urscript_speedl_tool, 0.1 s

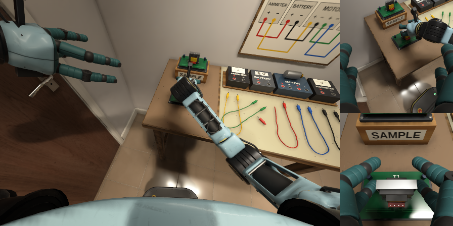R 89 450 481, 20 60 78, 97 0 -24, 40, tips 19 -28 131, 19 28 131, -19 35 132, -19 -34 132. L -168 175 270, 54 57 62, 73 4 -68, 112, tips 19 66 131, 19 -66 131, -19 -66 131, -19 66 131. Base. Camera 556, 0 83 56, 100 0 0

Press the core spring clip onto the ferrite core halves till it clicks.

speedl(in_tool([-0.014, 0.002, 0.014, 0.00, 0.00, 0.00]), a=5) # right
rq_move(163) # right
set_thumb([0.000, 0.000, 0.000]) # right
set_index([0.000, 0.000, 0.000]) # right
set_middle([0.000, 0.000, 0.000]) # right
set_ring([0.000, 0.000, 0.000]) # right
speedl(in_tool([0.000, 0.000, 0.000, 0.00, 0.00, 0.00]), a=5) # left
rq_move(0) # left
set_thumb([0.000, 0.000, 0.000]) # left
set_index([0.000, 0.000, 0.000]) # left
set_middle([0.000, 0.000, 0.000]) # left
set_ring([0.000, 0.000, 0.000]) # left
set_base([0.000, 0.000, 0.00])
